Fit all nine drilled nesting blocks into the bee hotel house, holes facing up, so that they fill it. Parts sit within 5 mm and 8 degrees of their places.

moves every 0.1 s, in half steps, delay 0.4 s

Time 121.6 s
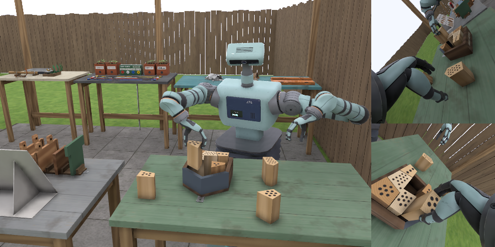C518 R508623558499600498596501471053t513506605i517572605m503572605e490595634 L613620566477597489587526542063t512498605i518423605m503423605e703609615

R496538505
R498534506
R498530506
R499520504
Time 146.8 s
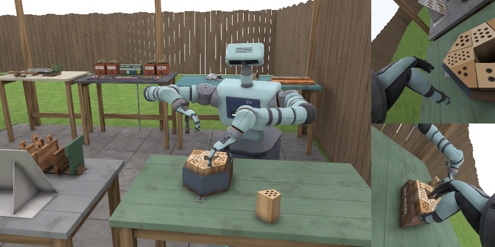C518 R507620602516596479560474424052t513507604i518572605m503571605e453596692 L534632534501600501591499542075t512504605i518417605m503417606e622593568

L562496439500424500500
L564498440498424499500
L563504442498424499500
L561512441499424497500e456500505
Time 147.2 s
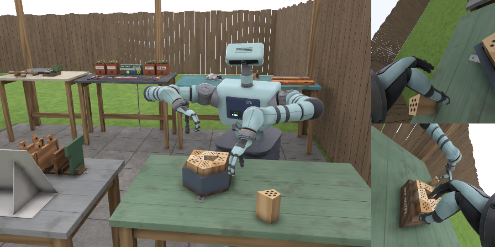C518 R507620602516596479560474424052t513507604i518572605m503571605e453596692 L547632520500600501552499585075t512504605i518417605m503417606e629588568

L559516443499426497500
L552516451500434500500
L539514467500454500500
L521508484499474497500
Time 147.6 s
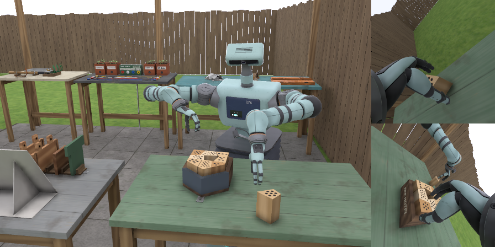C518 R507620602516596479560474424052t513507604i518572605m503571605e453596692 L561633506499600501497499600075t512504605i518417605m503417606e627586569

L510502497499488497500
L504498501500496500500
hold
hold
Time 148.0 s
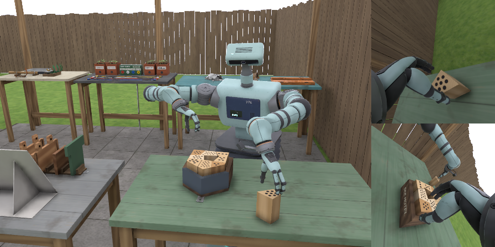C518 R507620601516596479560474424052t513507604i518572605m503571605e453596692 L571637496499600500456500590075t512504605i518417605m503417606e617588570

hold
hold
L502498505
L502498507
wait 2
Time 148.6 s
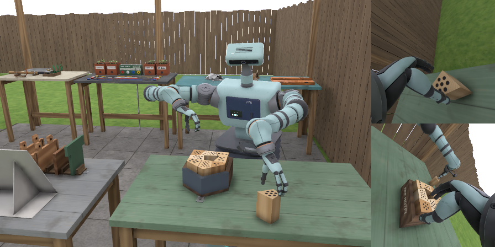C518 R507620602516596479560474424052t513507604i518572605m503571605e453596692 L571637495500600500453500588075t512504605i518417605m503417606e614589570

hold
L501502503t500496500i500505500m500504500
L501508504
L501518504i500504500m500504500
L503526503t500497500i500503500m500505500
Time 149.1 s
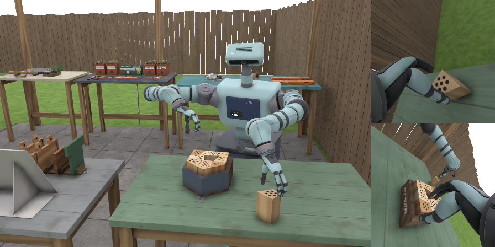C518 R507620602516596479560474424052t513507604i518572605m503571605e453596692 L571638496500600500453500588075t512504605i518417605m503417606e614589570

L503522503t500497500
L501512503t500497500
Li500502500
Lt500500499i500501500
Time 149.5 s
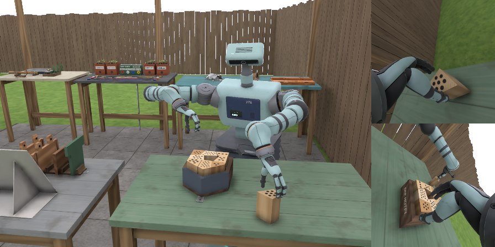C518 R507620602516596479560474424052t513507604i518572605m503571605e453596692 L571640496500600500453500588067t513501605i518422605m503421606e614590570

Lt500499500i500501500m500501500
Lt500493500i500505500m500503499
Lt500497500i500502500m500503500
Lt500496500i500504500m500505500
Lt500496500i500505500m500505500
Li500501500m500505500
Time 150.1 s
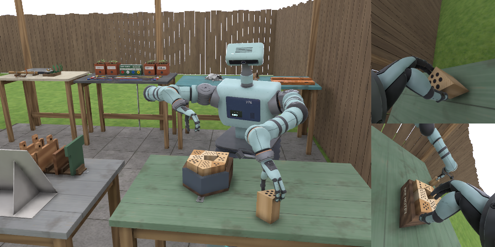C518 R507620602516596479560474424052t513507604i518572605m503571605e453596692 L571644496500600500453500588060t513497604i518425605m503425606e614592570

Lt500501500i500499500m500505500
Lt500501500i500499500m499500500
Lt500495500i500504500m500501500
Lt501488499i500507499m500502499
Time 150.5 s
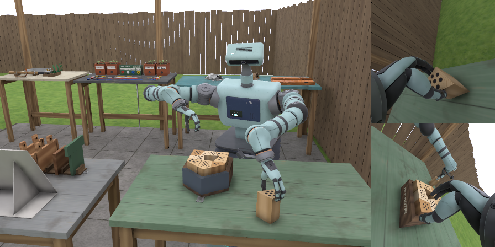C518 R507620602516596479560474424052t513507604i518572605m503571605e453596692 L571644496500600500453500588052t513493605i518428605m504429605e614592570

L502496505500502500500t501485499i500510499m500505499
L498484512500508500500
L489466524500520500500t501486498i500510499m500506499
L472432549500544500500
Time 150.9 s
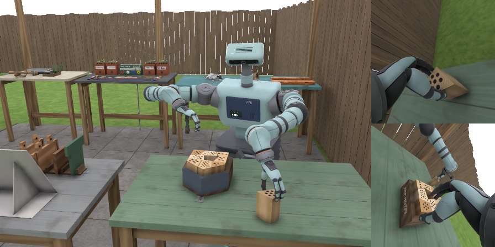C518 R507620602516596479560474424052t513507604i518572605m503571605e453596692 L571644496500600500453500588051t513493605i518428605m503431605e614592570

L457398574500566500500
L450380586500578500500e557442508
L444378590502582501500e540446512
L442396590502584501500
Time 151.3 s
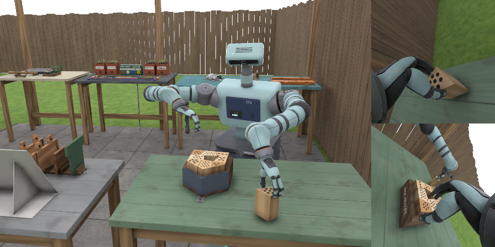C518 R507620601516596479560474424052t513507604i518572605m503571605e453596692 L570641498500600500460500592047t513491605i518430605m503432605e618590569

L442420590502584501500
L444454590502584501500
L444482590502586501500
L445494589502586501500
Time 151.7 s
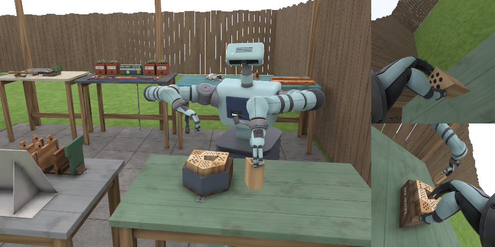C518 R507620602516596479560474424052t513507604i518572605m503571605e453596692 L559618515500600500514500599047t513491604i518430605m503433605e631577571

L442496590502586501500
L442500592502586501500
L442506590502584501500
L445516587502582501500
